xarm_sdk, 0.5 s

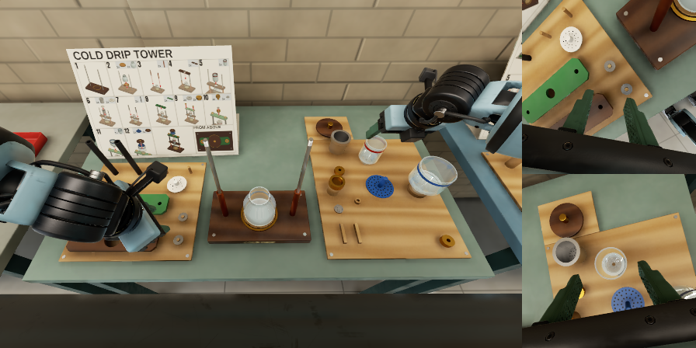R 606 -321 134, 44 1 -90, 0 -100 -1, 76. L 380 215 116, 34 -1 -94, -73 -63 -26, 42. Base. Head 0 55. Camera 179 0 568, 57 0 -82, 0 -100 0
right.set_servo_cartesian([606.2, -321.0, 133.5, -179.3, -26.3, -0.2])
right.set_gripper_position(590)
left.set_servo_cartesian([380.2, 214.6, 115.9, -164.6, -12.5, -52.8])
left.set_gripper_position(327)
base.move(0.0, 0.0, 0.0)
head.move(-0.1, 55.0)

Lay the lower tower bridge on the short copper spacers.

right.set_servo_cartesian([606.1, -320.5, 134.1, -179.4, -26.4, -0.2])
left.set_servo_cartesian([378.2, 295.8, 121.6, -174.6, -1.3, -79.2])
base.move(0.2, 0.0, 0.0)
